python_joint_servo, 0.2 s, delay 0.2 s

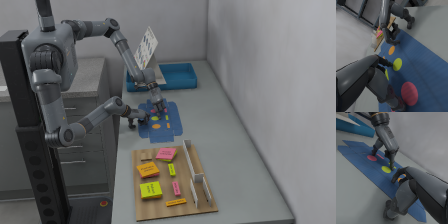R joints 3 26 -62 108 -21 -52 66, 416 34 7, 12 20 -97, 96 24 16, 32, tips 17 13 110, 27 80 112, 6 44 74, -13 40 67. L joints 63 65 -103 106 69 -8 -26, 526 151 15, 31 2 -95, -11 99 -2, 72, tips 17 13 121, 29 -107 123, 6 -44 75, -13 -40 67. Torso joints 769. Base. Camera 454 -1511 909, 6 88 -47, 100 -9 -3
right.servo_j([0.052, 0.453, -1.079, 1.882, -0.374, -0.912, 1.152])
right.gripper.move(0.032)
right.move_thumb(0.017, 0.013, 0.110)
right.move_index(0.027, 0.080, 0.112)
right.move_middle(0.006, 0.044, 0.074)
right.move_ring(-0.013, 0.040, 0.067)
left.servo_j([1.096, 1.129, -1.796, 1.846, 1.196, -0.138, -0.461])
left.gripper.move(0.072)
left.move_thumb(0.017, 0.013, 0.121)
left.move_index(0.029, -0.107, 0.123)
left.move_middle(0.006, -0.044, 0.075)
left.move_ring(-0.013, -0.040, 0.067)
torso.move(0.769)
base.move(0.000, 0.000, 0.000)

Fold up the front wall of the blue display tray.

right.servo_j([0.076, 0.443, -1.067, 1.851, -0.348, -0.900, 1.146])
right.gripper.move(0.034)
right.move_thumb(0.018, 0.012, 0.112)
right.move_index(0.027, 0.080, 0.111)
right.move_middle(0.006, 0.044, 0.075)
left.servo_j([1.119, 1.087, -1.847, 1.806, 1.244, -0.127, -0.505])
left.gripper.move(0.057)
left.move_thumb(0.016, 0.008, 0.122)
left.move_index(0.029, -0.109, 0.122)
torso.move(0.768)
